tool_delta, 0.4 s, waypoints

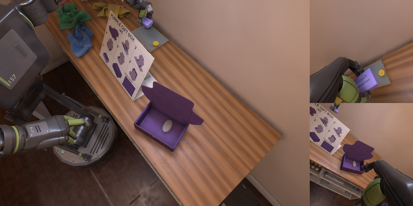R -259 504 148, 2 100 1, 82 -2 57, 96, tips 15 -12 123, 24 105 124, 6 106 125, -10 40 66, -22 39 59. L -52 635 813, -9 99 7, -60 1 -80, 43, tips 16 -16 124, 23 -75 126, 7 -75 125, -10 -43 56, -22 -42 51. Base. Camera 1666, 0 89 45, 100 0 0

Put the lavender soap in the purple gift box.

R500500501t500500500i500500500m500500500r500500500l500500500 L567611447505498550485t501484497i499508499m500507498r500501500l501501501 B500500500
